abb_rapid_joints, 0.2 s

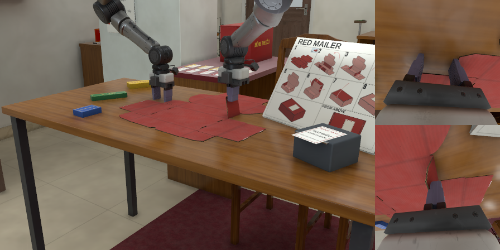R joints 53 34 -107 96 50 -60 64, 375 -156 874, 0 0 -100, 25 -97 0, 0. L joints 29 40 -89 97 34 -62 87, 290 196 812, 0 0 -100, 25 -97 0, 56. Torso joints 573. Base. Camera -450 -1162 1208, 51 80 -32, 84 -54 -1
T_ROB_R: MoveAbsJ [52.8,33.8,-106.8,96.1,49.9,-60.5,63.6], vmax, fine, tool0;
T_ROB_R: g_MoveTo 0.0;
T_ROB_L: MoveAbsJ [28.6,40.0,-89.0,96.9,33.6,-61.9,86.5], vmax, fine, tool0;
T_ROB_L: g_MoveTo 55.8;
Set_torso [572.7];
Set_base [0.0,0.0,0.0];

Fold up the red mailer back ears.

T_ROB_R: MoveAbsJ [51.3,29.3,-107.7,92.9,48.7,-60.1,66.1], vmax, fine, tool0;
T_ROB_R: g_MoveTo 1.2;
T_ROB_L: MoveAbsJ [28.6,40.1,-89.0,97.1,33.6,-62.0,86.6], vmax, fine, tool0;
T_ROB_L: g_MoveTo 56.0;
Set_torso [571.8];
